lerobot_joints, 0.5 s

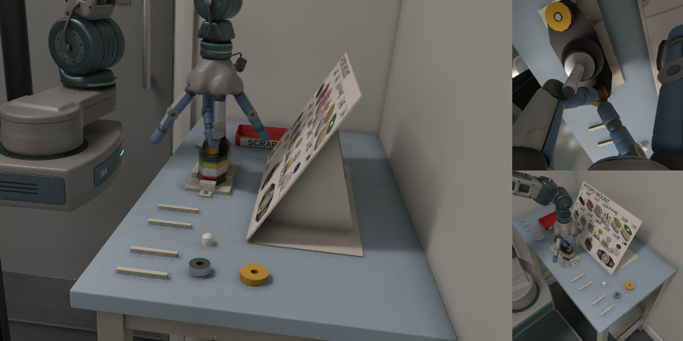R joints -79 96 0 128 0 51 53, 361 80 104, 0 0 -100, 34 -94 0, 7, tips 0 -13 156, 109 0 150, 0 13 155, -108 0 150. Torso joints 593. Base. Camera 476 -888 430, -2 93 -37, 100 5 7
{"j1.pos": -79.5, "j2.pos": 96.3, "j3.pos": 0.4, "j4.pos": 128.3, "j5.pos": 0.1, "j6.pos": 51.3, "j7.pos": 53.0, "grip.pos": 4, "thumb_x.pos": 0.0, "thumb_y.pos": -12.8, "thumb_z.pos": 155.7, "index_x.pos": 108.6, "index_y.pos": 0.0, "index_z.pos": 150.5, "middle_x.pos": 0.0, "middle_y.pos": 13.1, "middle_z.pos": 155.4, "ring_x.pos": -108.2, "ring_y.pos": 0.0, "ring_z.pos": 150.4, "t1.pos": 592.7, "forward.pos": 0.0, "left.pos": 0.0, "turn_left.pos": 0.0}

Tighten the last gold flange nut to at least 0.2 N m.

{"j1.pos": -84.9, "j2.pos": 101.5, "j3.pos": 3.4, "j4.pos": 124.9, "j5.pos": -0.3, "j6.pos": 51.6, "j7.pos": 10.0, "grip.pos": 13, "thumb_x.pos": 0.0, "thumb_y.pos": -19.9, "thumb_z.pos": 157.5, "index_x.pos": 124.2, "index_y.pos": 0.0, "index_z.pos": 137.7, "middle_x.pos": 0.0, "middle_y.pos": 20.2, "middle_z.pos": 157.5, "ring_x.pos": -123.0, "ring_y.pos": 0.0, "ring_z.pos": 138.1, "t1.pos": 594.0, "forward.pos": 0.1, "left.pos": 0.0, "turn_left.pos": 0.0}
